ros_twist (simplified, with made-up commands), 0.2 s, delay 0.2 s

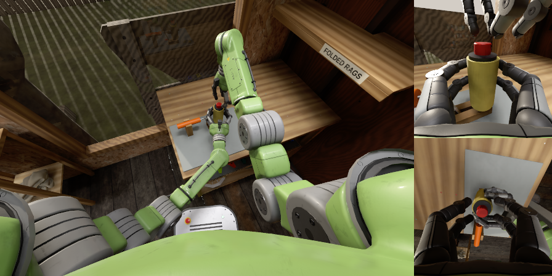R 605 -133 969, -1 0 -100, -91 -42 1, 39, tips 19 -27 147, 18 28 147, -18 28 147, -18 -27 147. L 598 -117 893, 99 -12 0, -12 -99 0, 47, tips 19 31 146, 18 -32 146, -18 -32 146, -18 31 146. Base. Camera 99 -7 1513, 49 -5 -87, -10 -100 0

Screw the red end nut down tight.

right_twist: {linear: {x: 0.016, y: 0.039, z: -0.029}, angular: {x: 0.02, y: -0.03, z: 2.12}}
right_gripper: {position: 0.039}
right_thumb: {thumb_x: 0.000, thumb_y: 0.000, thumb_z: 0.000}
right_index: {index_x: 0.000, index_y: 0.000, index_z: 0.000}
right_middle: {middle_x: 0.000, middle_y: 0.000, middle_z: 0.000}
right_ring: {ring_x: 0.000, ring_y: 0.000, ring_z: 0.000}
left_twist: {linear: {x: 0.000, y: 0.000, z: 0.000}, angular: {x: 0.00, y: 0.00, z: 0.00}}
left_gripper: {position: 0.032}
left_thumb: {thumb_x: 0.000, thumb_y: 0.000, thumb_z: 0.000}
left_index: {index_x: 0.000, index_y: 0.000, index_z: 0.000}
left_middle: {middle_x: 0.000, middle_y: 0.000, middle_z: 0.000}
left_ring: {ring_x: 0.000, ring_y: 0.000, ring_z: 0.000}
cmd_vel: {linear: {x: 0.000, y: 0.000}, angular: {z: 0.00}}
